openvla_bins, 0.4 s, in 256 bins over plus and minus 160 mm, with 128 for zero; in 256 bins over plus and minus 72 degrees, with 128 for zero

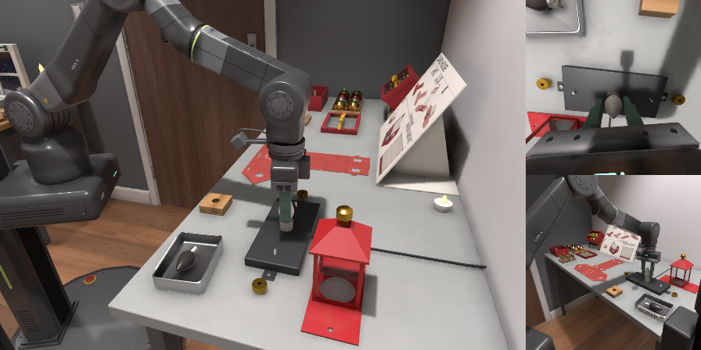R 47 69 688, 4 88 47, 12 -47 87, 35. Base. Camera 451, -4 -88 -47

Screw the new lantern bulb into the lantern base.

128 128 128 128 116 122 94 128 128 128
